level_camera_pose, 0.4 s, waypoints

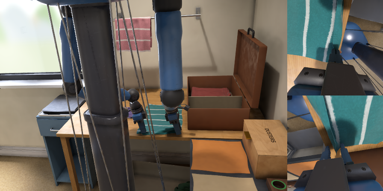R 143 733 1219, 25 97 -5, 17 0 99, 35. L -57 730 1239, 19 98 -3, -16 0 -99, 2. Base. Camera 1516, -3 38 92, 100 8 0
R536683555525597495517500599035 L486683560519598497484500401002 B500500500

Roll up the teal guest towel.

R535677554525597496516500599035 L486682560519598497484500401005
